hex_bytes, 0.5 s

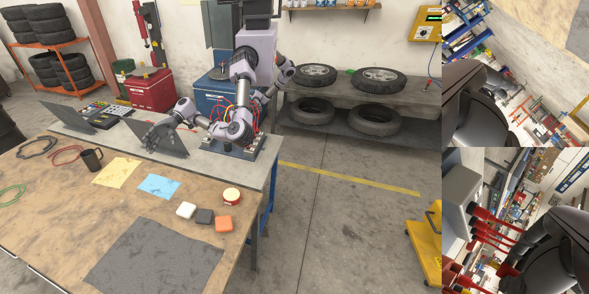R 146 857 1454, -72 20 -66, 67 -4 -74, 12, tips 16 30 124, 21 57 126, 5 56 125, -12 43 56, -28 40 51. L -296 574 767, -1 18 -98, 95 -30 -6, 96, tips 15 12 123, 26 -105 124, 5 -106 125, -16 -106 122, -40 -102 103. Base. Camera 1019, -5 61 79, 100 8 0

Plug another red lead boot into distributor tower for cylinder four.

809895C7E7AF7917C0FF2800800800800800800800800800800800800800800800800800800800800800000800800800800800800800800800800800800800800800800800800
